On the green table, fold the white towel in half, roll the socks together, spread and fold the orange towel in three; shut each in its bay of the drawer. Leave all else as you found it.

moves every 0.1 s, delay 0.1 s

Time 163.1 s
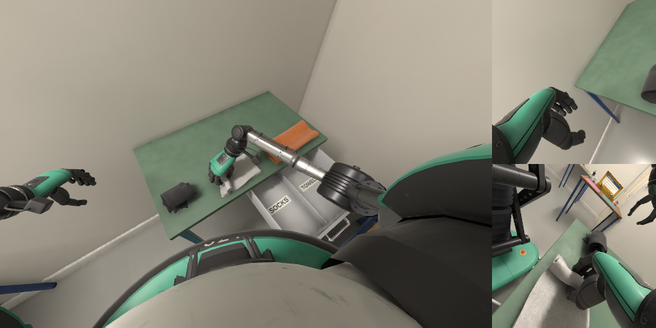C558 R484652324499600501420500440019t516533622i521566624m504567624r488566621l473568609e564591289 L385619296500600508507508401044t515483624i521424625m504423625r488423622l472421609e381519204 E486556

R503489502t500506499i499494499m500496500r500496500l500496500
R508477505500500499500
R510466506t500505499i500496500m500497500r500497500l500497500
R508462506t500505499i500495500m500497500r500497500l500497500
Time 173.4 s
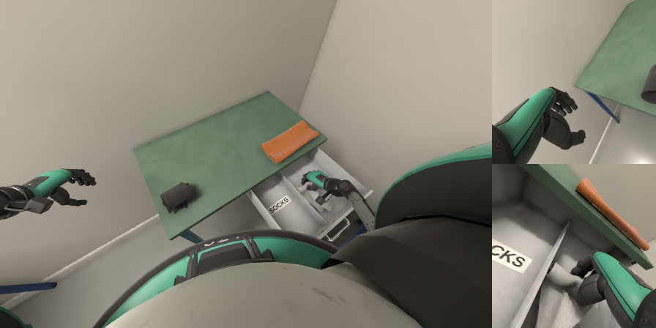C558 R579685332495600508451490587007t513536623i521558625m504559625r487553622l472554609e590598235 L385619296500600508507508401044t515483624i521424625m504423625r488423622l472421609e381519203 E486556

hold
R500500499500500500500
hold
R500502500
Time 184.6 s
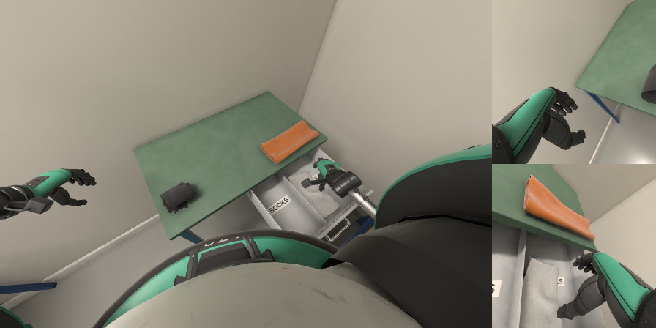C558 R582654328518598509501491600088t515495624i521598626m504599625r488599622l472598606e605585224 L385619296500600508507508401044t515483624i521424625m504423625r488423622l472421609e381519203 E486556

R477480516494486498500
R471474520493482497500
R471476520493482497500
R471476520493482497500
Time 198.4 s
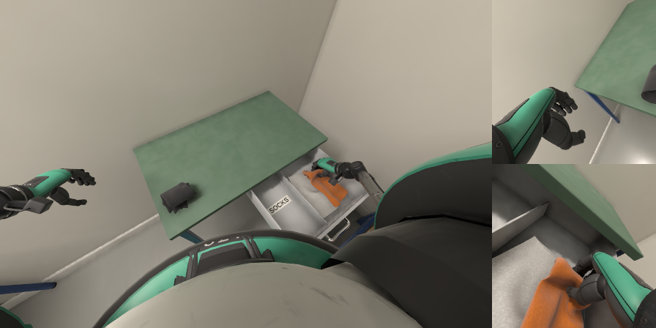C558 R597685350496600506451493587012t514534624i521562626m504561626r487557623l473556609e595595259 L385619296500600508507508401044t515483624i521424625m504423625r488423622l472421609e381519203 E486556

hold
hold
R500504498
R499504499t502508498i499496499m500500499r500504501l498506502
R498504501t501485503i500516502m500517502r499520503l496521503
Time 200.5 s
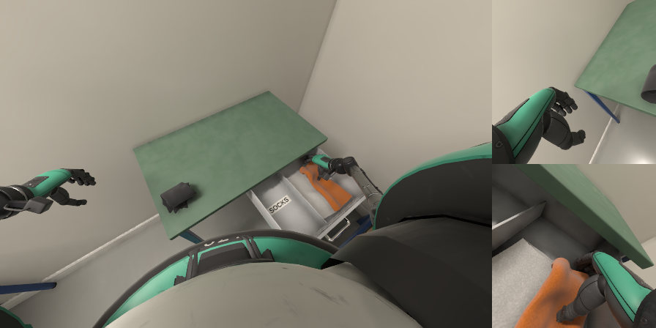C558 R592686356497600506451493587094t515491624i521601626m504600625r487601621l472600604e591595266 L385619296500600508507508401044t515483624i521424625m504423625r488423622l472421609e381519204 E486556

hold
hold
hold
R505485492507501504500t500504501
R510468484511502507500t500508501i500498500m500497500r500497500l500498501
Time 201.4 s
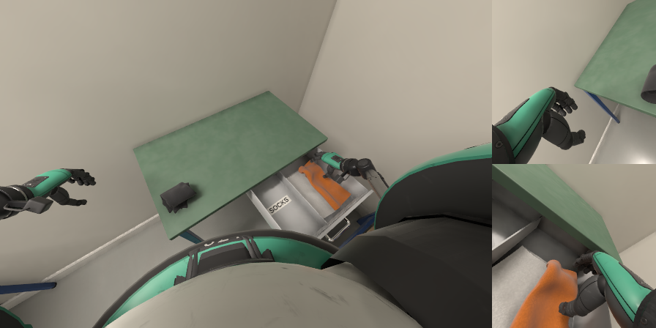C558 R596671350493599512450486586075t515503624i521593626m504593625r487594621l472595607e600593249 L385619296500600508507508401044t515483624i521424625m504423625r488423622l472421609e381519204 E486556

R502470487491495496500t500505500i499500500m500499500
Rt500510500i500496500m500498500
R500498499498500500500t500499500i500498500
hold
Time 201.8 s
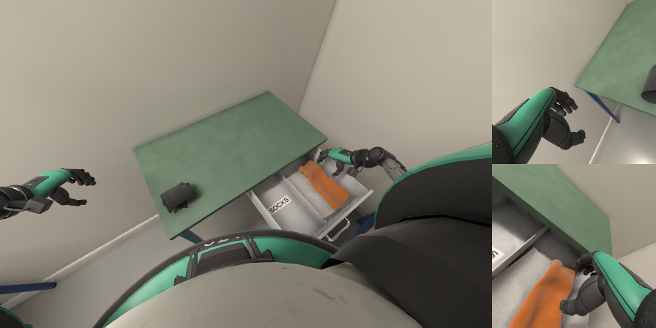C558 R597659343499600501444499583067t515508624i521590626m504590625r487590621l473588609e610585245 L385619296500600508507508401044t515483624i521424625m504423625r488423622l472421609e381519203 E486556

hold
R499508506506500504500t500503500i500499500m500497500r500497500l499500500
R497517513512501508500t500510500i500494500m500492500r500491500l499495500
R496522516515502510500t500511500i500490500m500488500r500488500l499492499
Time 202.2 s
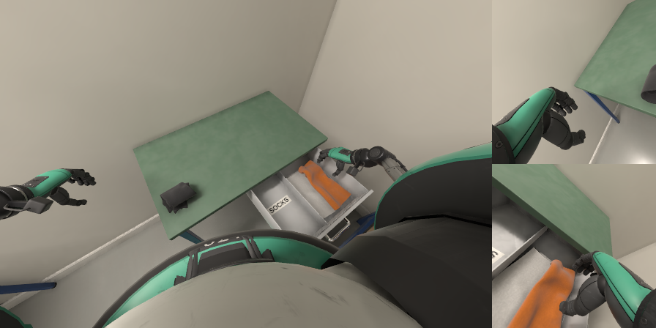C558 R597659344498600503444496583068t515505625i521589626m504589625r487590621l473587610e609586245 L385619296500600508507508401044t515483624i521424625m504423625r488423622l472421609e381519203 E486556

R496521516515503509500t500510500i500490500m500488500r500488500
R495522515514503508500t500510500i500489500m500488500r500488500l500497498
R494522515512502507500t500509500i500488500m500495500r500493500l500494499
R492523514509501505500t500503500i500493500m500495500r500495500l500495500
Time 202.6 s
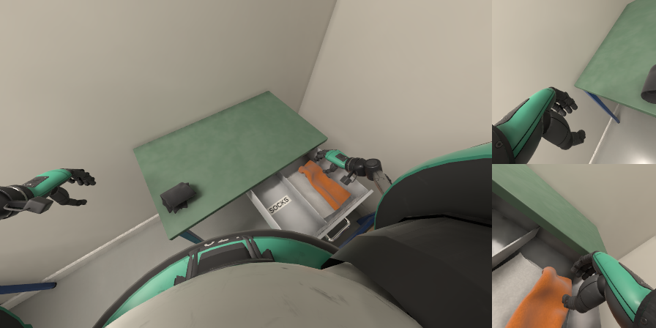C558 R595668352485596523449472581042t515518625i521577626m504574625r487575622l472579609e597595249 L385619296500600508507508401044t515483624i521424625m504423625r488423622l472421609e381519203 E486556

R491523513506500503500t500503500i500495500m500496500r500497500l500495500
R491523512504500502500t500502499i500497499m500498499l500497500
R491521511503500502500t500508498i500495498m500498499l500497500
R494513507502500501500t500501500i500498500m500499500r500498500l500497500
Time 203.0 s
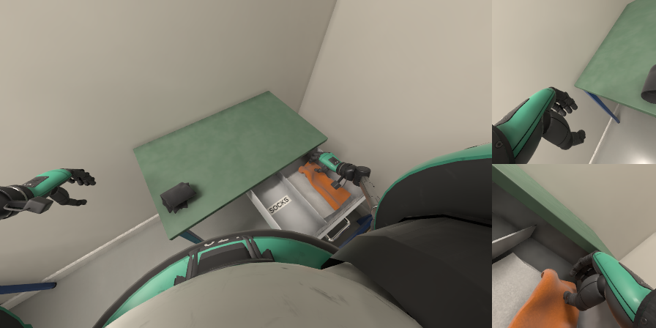C558 R592678358479592533452461578030t515523625i521568626m504569625r487569621l473573609e588598261 L385619296500600508507508401044t515483624i521424625m504423625r488423622l472421609e381519203 E486556

R497505503t500504500i500497500m500498500r500493500l500493500
Rt500506499i500496500m500497500
Rt500498500i500503500m500501500r500502500l500502500
Rt500496501
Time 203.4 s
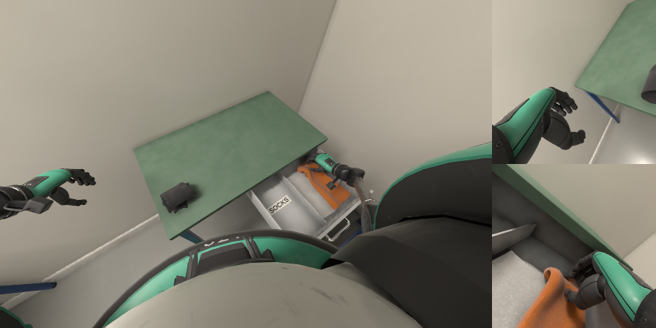C558 R590681360478591535452459578021t515529624i521564625m504567625r487564622l473566609e586597267 L385619296500600508507508401044t515483624i521424625m504423625r488423622l472421609e381519203 E486556

Rt500493501
Rt500495501i500501500
R500503500
R500506500
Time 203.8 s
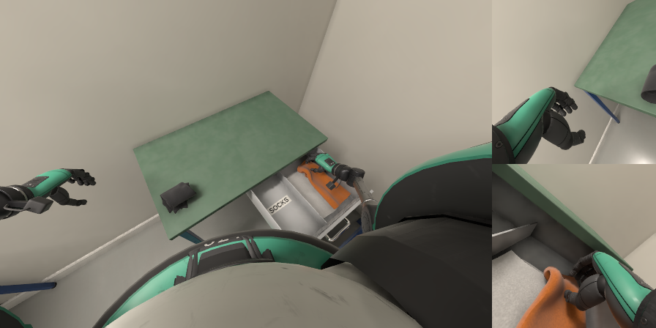C558 R590681360478591535452459578029t515525624i521568625m504569625r487569622l473571609e586597267 L385619296500600508507508401044t515483624i521424625m504423625r488423622l472421609e381519203 E486556

R500508500500501500500
R500508500t500496500i500502500m500502500r500502500l500502500
R500505499496500497500t500489500i500508500m500507500r500508500l500508500
R502502498492500495500t500483500i500511500m500510500r500511500l500511500
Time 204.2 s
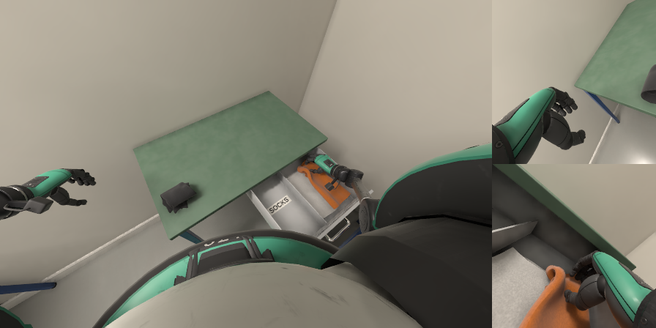C558 R590683360479591535453459578028t515526624i521568625m504569625r487569622l473571609e585596270 L385619296500600508507508401044t515483624i521424625m504423625r488423622l472421609e381519203 E486556

R502502497489500493500t499481500l500508500
R502503497489500493500t500482500r500504500
R502503497489500493500t500485500
R503503496489500493500
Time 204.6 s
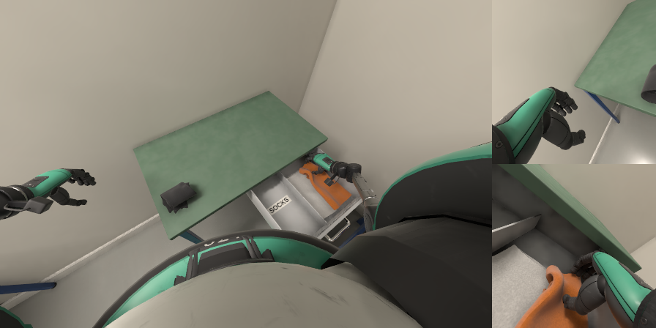C558 R591684359487597523450474582049t515515624i521579625m504579625r487580622l473581609e588596267 L385619296500600508507508401044t515483624i521424625m504423625r488423622l472421609e381519204 E486556

R503503496489500493500
R502503497489500494500t500505501i500497500m500499500r500494500l500494500
R502502497489500494500t501514500i500494500m500497500
R502502497489500493500t501519499i500493499m500496499
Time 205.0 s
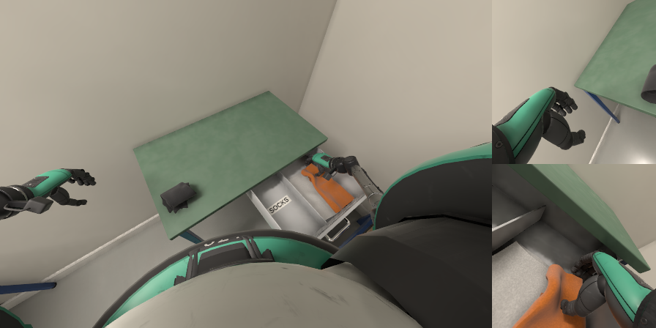C558 R592685357496600507448492585056t515508624i521579625m504579625r487579622l473580609e592594267 L385619296500600508507508401044t515483624i521424625m504423625r488423622l472421609e381519203 E486556

R501502498489500493500i500494499r500497500l500498500
R501502499489500494500t500507500i500496500m500496500r500495500l500496500
R501501499493500496500t500501500m500496500r500494500l500495500
R501500500497500498500t500498501r500495500l500495500
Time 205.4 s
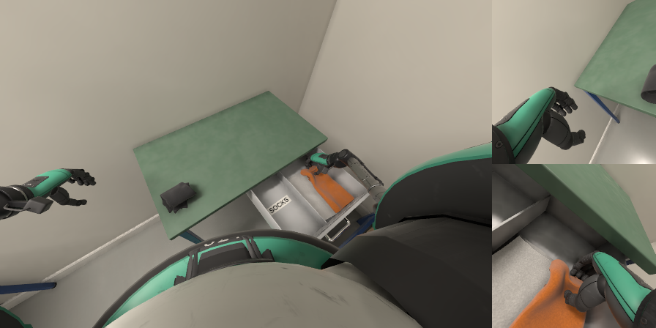C558 R593686355506599491448511585033t515525623i521571625m504575624r487572622l473575609e593592271 L385619296500600508507508401044t515483624i521424625m504423625r488423622l472421609e381519203 E486556

Ri500498500m500497500r500496500l500495500
Ri500499500r500497500
hold
Rm500498500r500498500l500498500
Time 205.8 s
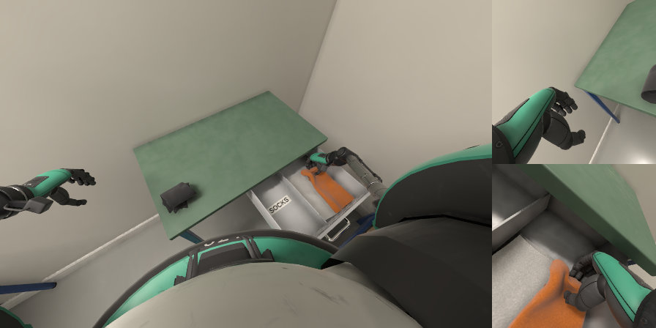C558 R593686355507599488448514584031t515524624i521569625m504571625r487567622l473568609e593592272 L385619296500600508507508401044t515483624i521424625m504423625r488423622l472421609e381519203 E486556

R500501500t500499500r500498500
R500503500
R500504500i500499500
R500504499
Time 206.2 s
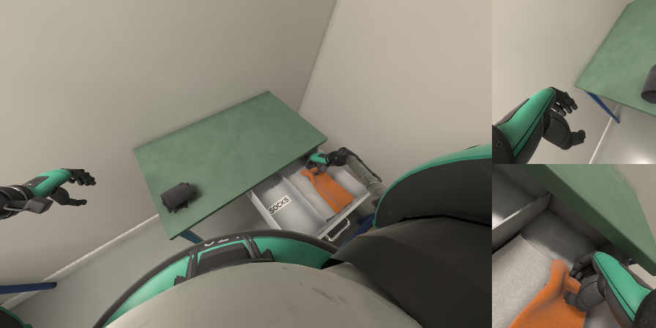C558 R593686355507599488449514585030t515524624i521569625m504569625r487565622l473567609e593592272 L385619296500600508507508401044t515483624i521424625m504423625r488423622l472421609e381519203 E486556

R500504499t500502500i500498500m500499500
R500503499t500507499i500496499m500498500
Rt500512498i500494499m500496500l500499500
Rt500513498i500494499r500499500
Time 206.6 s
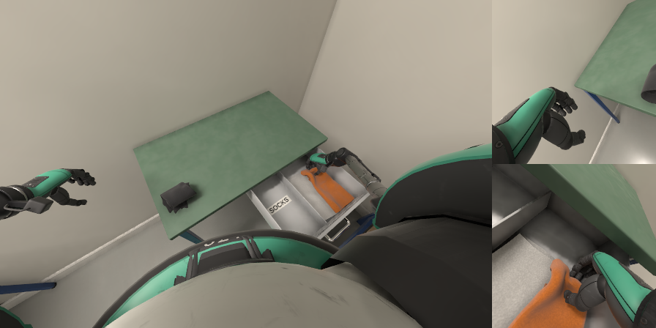C558 R593687356508599488449514585026t516526624i521566624m504568625r487564622l473566609e592592273 L385619296500600508507508401044t515483624i521424625m504423625r488423622l472421609e381519204 E486556

Ri500495499m500496499r500498500l500498500
Rt500509497i500495499m500496499r500497500l500497500
Rt501509497m500496499r500497500l500497500
Ri500496500m500496500r500497500
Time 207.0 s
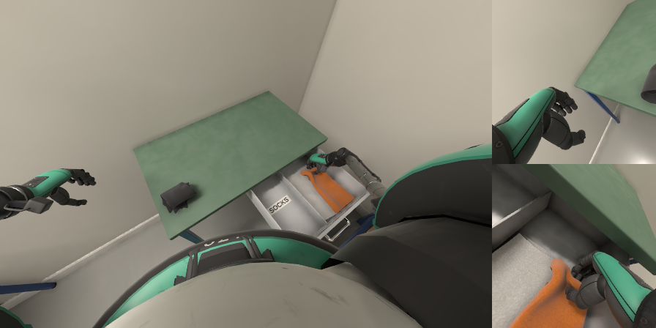C558 R593687356508599488448514584016t515532623i521562624m504565624r487562622l473564609e592592273 L385619296500600508507508401044t515483624i521424625m504423625r488423622l472421609e381519204 E486556

hold
R500500500t501508498i500496499l500499500
R501496498504500503500t501509498i500496499m500497499r500498500l500498500
R502490494511500507500i500496499
R503483492516500510500t501509498i499496499m500497499
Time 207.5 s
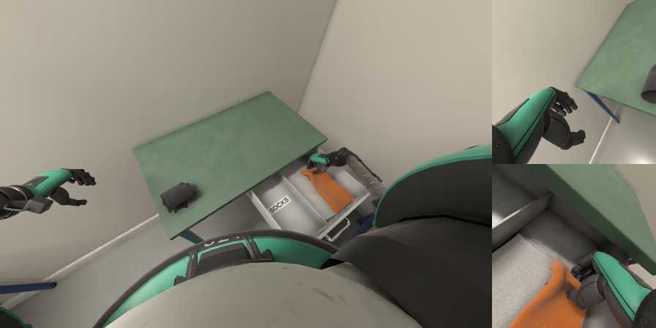C558 R593686355506599490448512585013t516533622i521560624m504563625r487560622l473562609e593592271 L385619296500600508507508401044t515483624i521424625m504423625r488423622l472421609e381519203 E486556

R504476492517501511500m500497499r500498500l500499500
R503471495517501511500i499494498l500498500
R502468497517500510500t500507498m500497499
R501475499513500508500i500495499
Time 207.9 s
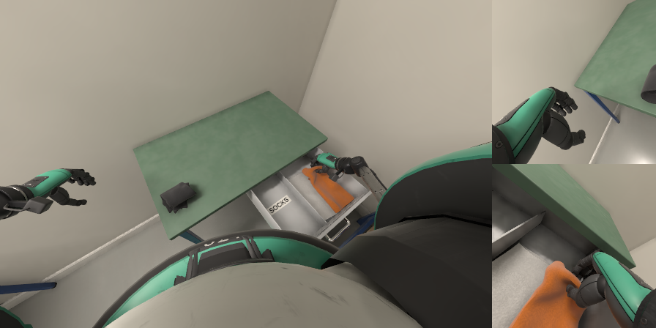C558 R594677353492599512449486585010t516536622i520560624m504562624r487558622l473560609e597594257 L385619296500600508507508401044t515483624i521424625m504423625r488423622l472421609e381519204 E486556

R501487500507500504500
R500496501t501507498m500497500
Rt501508498i500495499r500499499
Rm500496499r500498499
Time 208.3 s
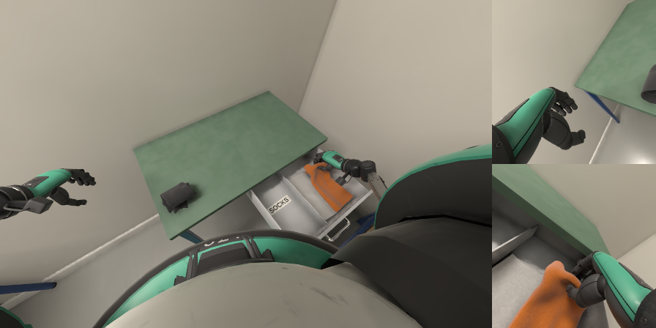C558 R594671353486596524450472582009t516536622i521559625m504561625r487558622l473559609e596595251 L385619296500600508507508401044t515483624i521424625m504423625r488423622l472421609e381519203 E486556

Rt501509498i500494499l499499500
Ri500493498m500495499r500498500l499498500
hold
Rt501510497r500498500l500498500
Rt501511497i500493498m501495498r500498500
hold
R498502503502500501500r501498500l500499500
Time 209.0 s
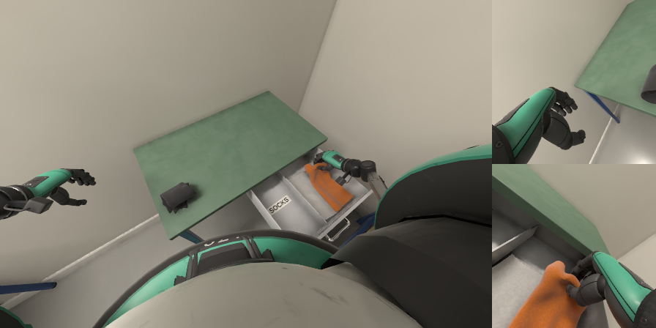C558 R594671353486596524450472582008t516536623i521558625m504559625r487555622l472556609e596595251 L385619296500600508507508401044t515483624i521424625m504423625r488423622l472421609e381519203 E486556

R494509510507500505500t501512496m500495498
R489516515510500507500i499493497l500499500
R488519513
R492518509501500500500
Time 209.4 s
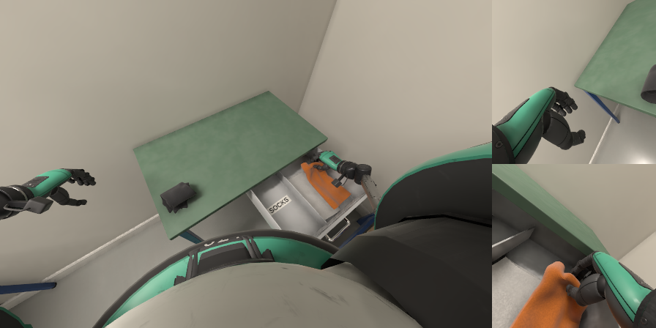C558 R591675358479592533452461579007t516536623i521558625m504559625r488554622l472555609e591597257 L385619296500600508507508401044t515483624i521424625m504423625r488423622l472421609e381519203 E486556

R496519506498500499500
R497517504498500499500t501510497i500493498m500496499l500501500
R498510502t500500499i500502500m500504500r499508501l499509501
R499503501t500486501i500515501m500514500r499517501l499520501
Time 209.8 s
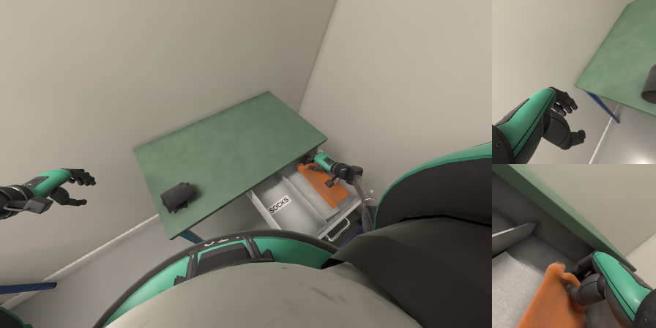C558 R589682360480593531452463580007t515536623i521558625m504559626r488554622l472556609e586597267 L385619296500600508507508401044t515483624i521424625m504423625r488423622l472421609e381519203 E486556

Rt500478501i500520500m500516499r500522500l500521501
Rt499477501i500519500m500515500r501515499l500515500
Rt499482500i500510500m500510500r501510499l501510499
Rt500488499r500506499
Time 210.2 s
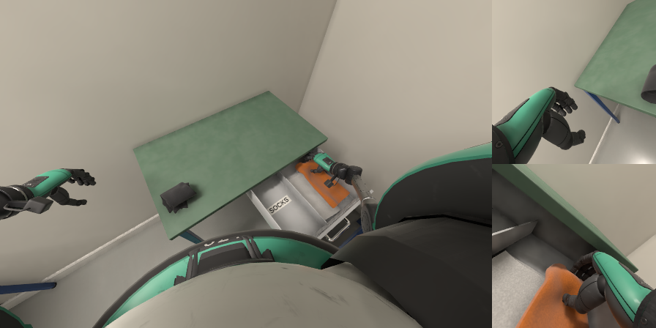C558 R589682361481593531452463580047t515515624i521579625m504577625r488576622l472578611e586597268 L385619296500600508507508401044t515483624i521424625m504423625r488423622l472421609e381519203 E486556

Rt500492499l501504499
hold
Rt500498500
Rt500500501
Rt500501501
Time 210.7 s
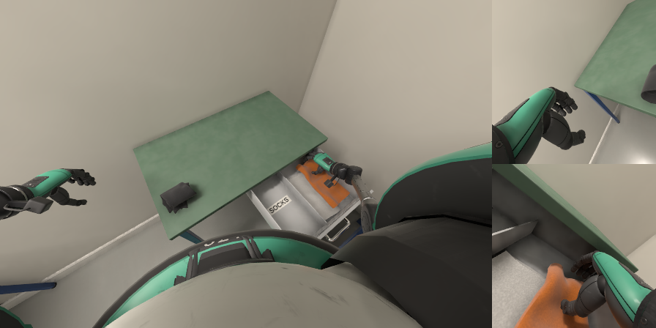C558 R589682360481593531452464580058t515508624i521581626m504580625r488581621l473583609e586597268 L385619296500600508507508401044t515483624i521424625m504423625r488423622l472421609e381519203 E486556

Rt501502501
Rt501502500
R502496498501500500500t501503500
R507486491503500502500t500503500
R511475484504500503500t500497500i500505500m500505500r500505500l500505500
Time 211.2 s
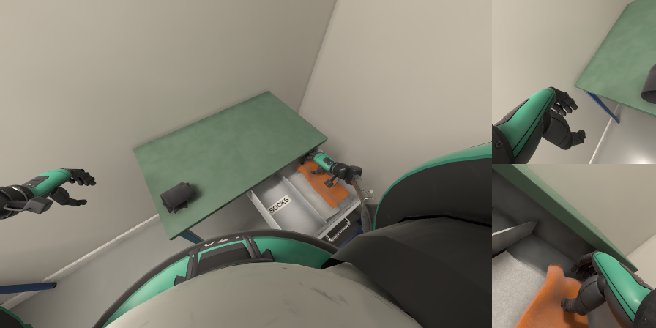C558 R589682360481593531452463580055t515511624i521581626m504580625r488581621l473583609e586597267 L385619296500600508507508401044t515483624i521424625m504423625r488423622l472421609e381519203 E486556

R513470480502501501500t500492500i500509500m500509500r500509500l500508499
R512469480498502499500t500493500
R510469480493504496500
R508469480489505494500e535479463
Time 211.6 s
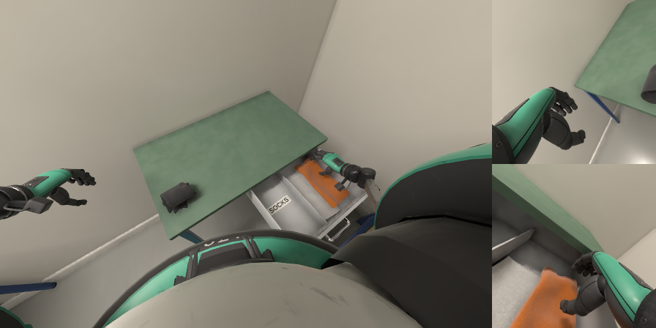C558 R594671353480592533453461580067t515506624i521588626m504588625r488588622l473590609e592598251 L385619296500600508507508401044t515483624i521424625m504423625r488423622l472421609e381519204 E486556

R507470479487505493500e540472470
R505474482488504494500
R502485490492502497500
R501494497
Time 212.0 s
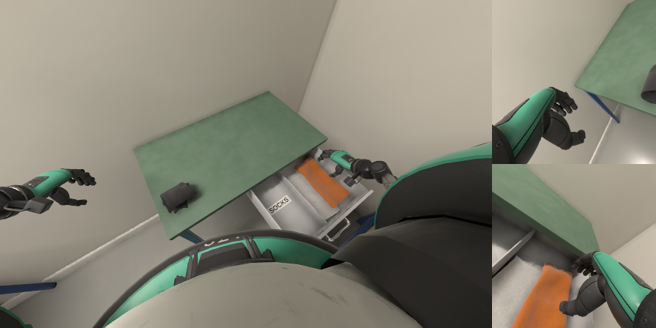C558 R597659344491598518456480587070t515505624i521590626m504589625r488590621l473591608e606588238 L385619296500600508507508401044t515483624i521424625m504423625r488423622l472421609e381519203 E486556

hold
hold
R485482502494503499500
R470464503487506499500e513488505
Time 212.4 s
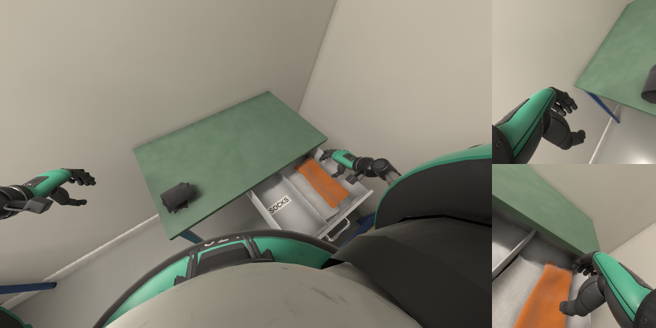C558 R597658343492598515456482588070t515505624i521590626m504589625r488590621l473591608e608586237 L385619296500600508507508401044t515483624i521424625m504423625r488423622l472421609e381519203 E486556

R463455504484508498500e510491512
R462458502484508498500t500497500i500502500m500503500r500503500l500503499
R459466499488506498500t500491500i500508500m500508500r500509500l499507497
R454476494492503499500t500488500i500511500m500511500r500512500l499509496
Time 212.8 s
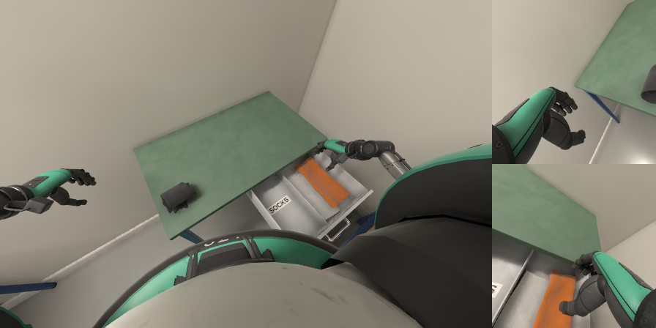C558 R584642343495600496465502594071t515504624i521590626m504590625r488590622l473592608e612583241 L385619296500600508507508401044t515483624i521424625m504423625r488423622l472421609e381519203 E486556

R449486490m500509500
R446492488499499500500r500504500
R444495487500498499500
R444495487501497499500
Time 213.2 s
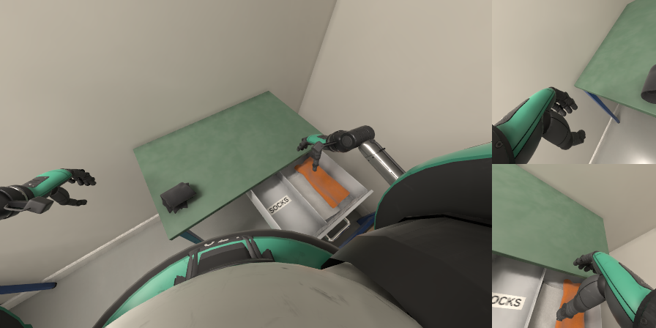C558 R564635339496599489467509594094t515492624i521601626m504601625r487602622l472600604e609586245 L385619296500600508507508401044t515483624i521424625m504423625r488423622l472421609e381519203 E486556

R444495487
R445495486500498500500
R444495486500498499500
R444495486500497499500
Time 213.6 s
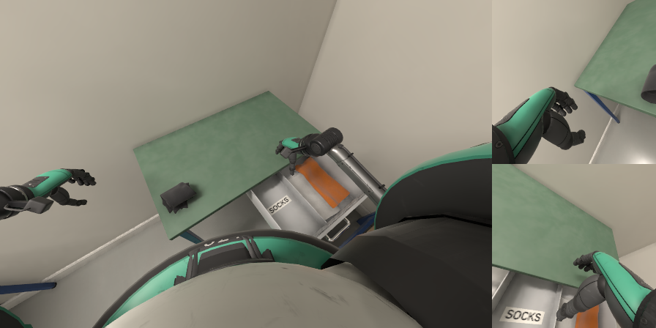C558 R541633334498599490464508593094t515492624i521601626m504601625r487602622l472600604e601592248 L385619296500600508507508401044t515483624i521424625m504423625r488423622l472421609e381519203 E486556

R444495487
R445495487501498500500
R445495486501498499500
R444495486500497499500
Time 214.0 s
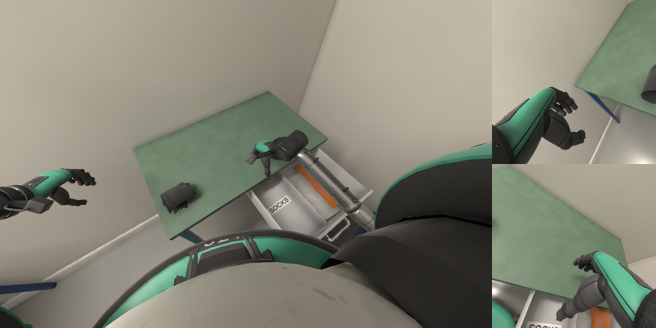C558 R518631328499600491462508592094t515492624i521601626m504601625r487602622l472600604e588599253 L385619296499600508507508401044t515483624i521424625m504423625r488423622l472421609e381519203 E486556

R444494486500497499500
R445495486
R445495486501498500500e462504514
R444494487501498500500e469498527
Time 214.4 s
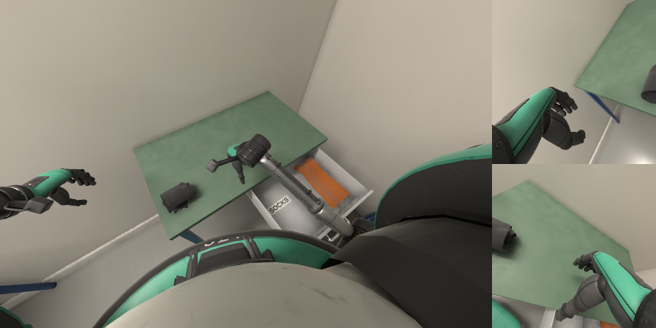C558 R495629322501600491459509591094t515492624i521601626m504601625r487602622l472600604e571604258 L385619296499600508507508401044t515483624i521424625m504423625r488423622l472421609e381519203 E486556

R444494487501498499500e473492538
R446495487500498499500e469490534
R446496486500498500500e460492519
R446497486500497500500
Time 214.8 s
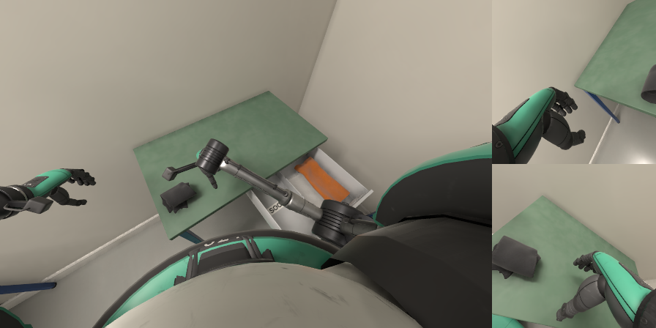C558 R472627317504600492457508590094t515492624i521601626m504601625r487602622l472600604e558601270 L385619296499600508507508401044t515483624i521424625m504423625r488423622l472421609e381519203 E486556

R449506484502494501500
R453516483504492502500e477491510
R458527482505490504500e488488520
R464531484505489504500e492487522
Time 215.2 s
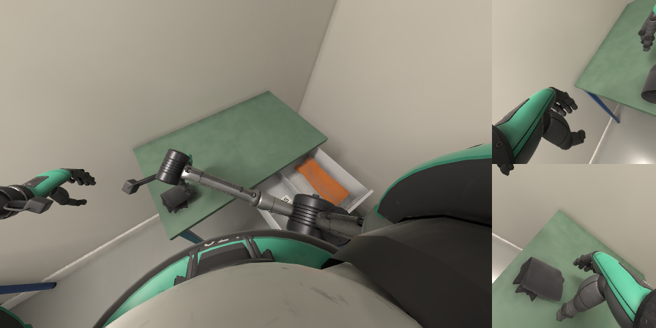C558 R451630310504600495450506586094t515492624i521601626m504601625r487602622l472601604e543598274 L385619296500600508507508401044t515483624i521424625m504423625r488423622l472421609e381519204 E486556

R479523489503492503500e496492513
R492509495
hold
R501500500500500501500
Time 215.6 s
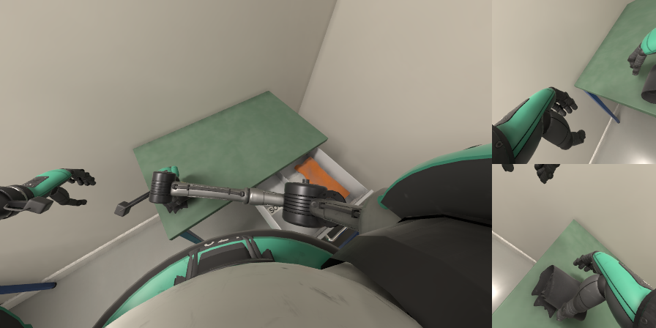C558 R440638306501600500441500581094t515492624i521601626m504601625r487602622l472601604e540594279 L385619296500600508507508401044t515483624i521424625m504423625r488423622l472421609e381519203 E486556

R501501500
R500510498
R500520496e502500501
R500525496500500501500e502498505
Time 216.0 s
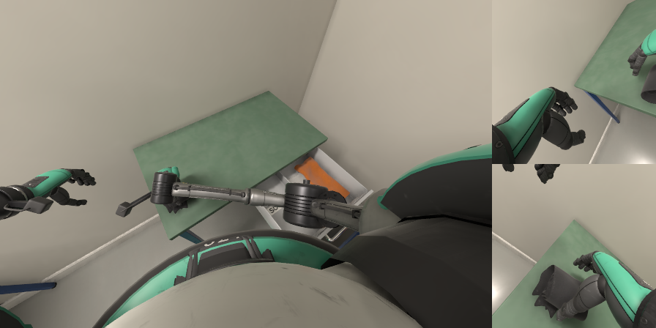C558 R440640306500600500441500581094t515492624i521601626m504601625r487602622l472601604e540595279 L385619296500600508507508401044t515483624i521424625m504423625r488423622l472421609e381519203 E486556

R500524497e501499503
R500516498
hold
hold
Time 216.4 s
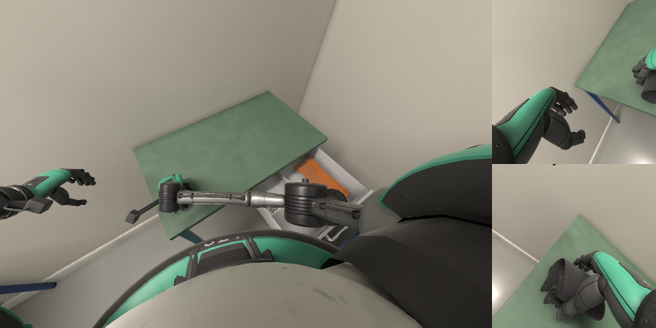C558 R440649304500600500441500581094t515492624i521601626m504601625r487602622l472601604e541594280 L385619296500600508507508401044t515483624i521424625m504423625r488423622l472421609e381519203 E486556

hold
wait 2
R500503499
R500507499
R500509500
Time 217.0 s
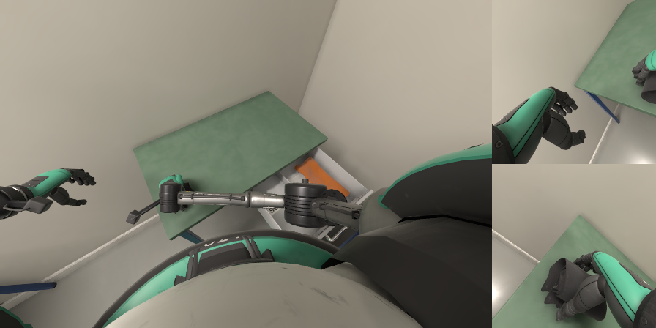C558 R440650304499600500441499581094t515492624i521601626m504601625r487602622l472601604e541595280 L385619296500600508507508401044t515483624i521424625m504423625r488423622l472421609e381519203 E486556

R501509500t500502500i500498500m500497500r500497500l500502499
Rt500508500i500492500m500492500r500492500l500498501
Rt500512500i500489500m500488500r500488500l500495503
R501502500t500512500i500490499m500488500r500488500
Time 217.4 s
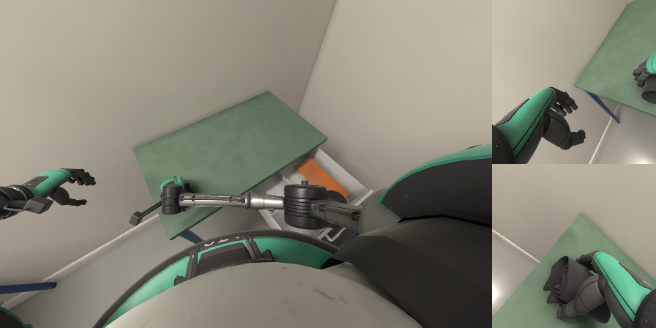C558 R440652304499600501441499581085t515496625i521595626m504598625r488596622l472600604e540595279 L385619296500600508507508401044t515483624i521424625m504423625r488423622l472421609e381519203 E486556

R500503500499500500500t500511500i500490499m500488500r500488500l501494503
Rt500513500i500489500m500488500r500488500l501492503
R501503500t500513500i500494500m501488500r500495500l500491502
Rt500512500i500495500m500495500r500495500l500490501
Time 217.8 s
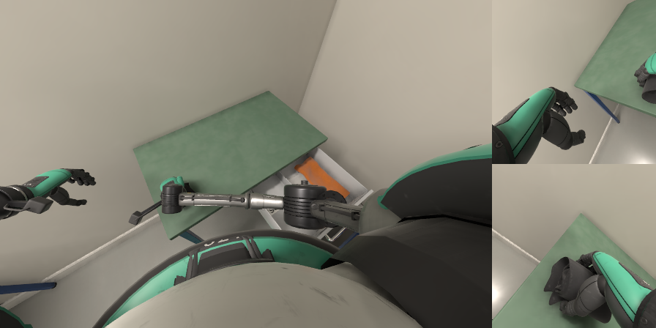C558 R440652304499600500441499581061t515507624i521582625m504583625r488581622l473591608e540595279 L385619296500600508507508401044t515483624i521424625m504423625r488423622l472421609e381519204 E486556

Rt500504500i500496500m500496500r500497500
Rt500504500l500495500
R501503501t500504500l500496500
Rt500505500
hold
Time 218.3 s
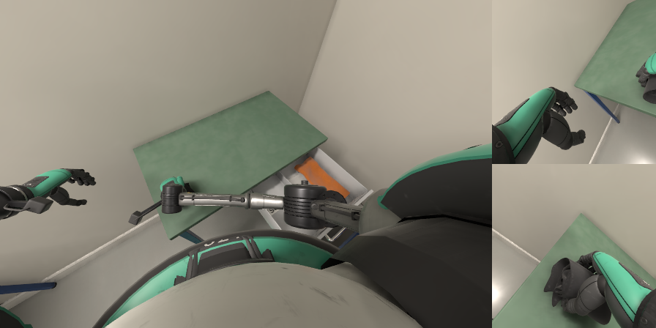C558 R440652304499600500441500581052t515511624i521579625m504578625r488578622l473580609e540595279 L385619296500600508507508401044t515483624i521424625m504423625r488423622l472421609e381519203 E486556

Rt500506500
Rt500504500r500496500l500496500
Rt501509500i500495500m500498500r500495500l500495500
R501502501t501515498i500492499m500496499
Rt501516498i500492499r500497500l500497500
R501503501t501515498i500493499m500495500r500496500l500496500
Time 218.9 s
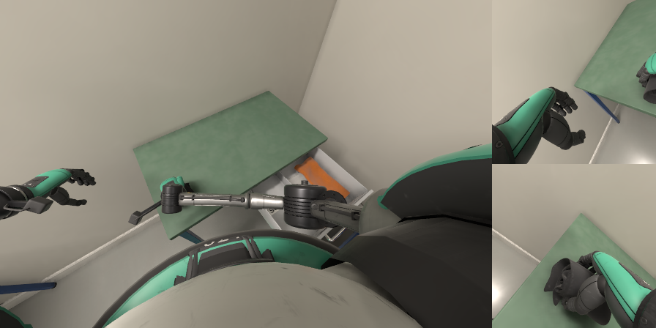C558 R440652304499600499441500581044t515516624i521575625m504576625r488574622l473575609e540595279 L385619296500600508507508401044t515483624i521424625m504423625r488423622l472421609e381519204 E486556

Rt500510498i500494499m500495500r500495500l500495500
Rt500507499i500493499m500494500r500495500l500495500
Rt500506499i500494500m500495500r500495500l500495500
R501503500t500505499i500495500m500495500r500495500l500496500
